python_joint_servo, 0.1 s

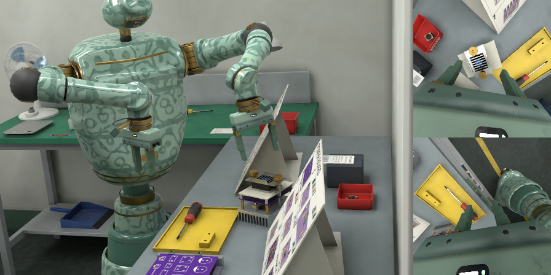R joints 112 36 -110 115 -110 90 -60, 421 -141 174, -1 -1 -100, -95 -32 1, 42. L joints 116 19 -118 78 125 -84 64, 592 137 201, 18 8 -98, -24 -96 -12, 86. Torso joints 334. Base. Camera 1975 -814 754, -83 47 -29, 51 85 -8
right.servo_j([1.954, 0.629, -1.916, 2.009, -1.920, 1.577, -1.040])
right.gripper.move(0.042)
left.servo_j([2.018, 0.335, -2.065, 1.356, 2.186, -1.464, 1.119])
left.gripper.move(0.086)
torso.move(0.334)
base.move(0.000, 0.000, 0.000)

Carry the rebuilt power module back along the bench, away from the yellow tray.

right.servo_j([1.954, 0.630, -1.916, 2.008, -1.919, 1.576, -1.041])
left.servo_j([2.023, 0.336, -2.075, 1.359, 2.186, -1.455, 1.164])
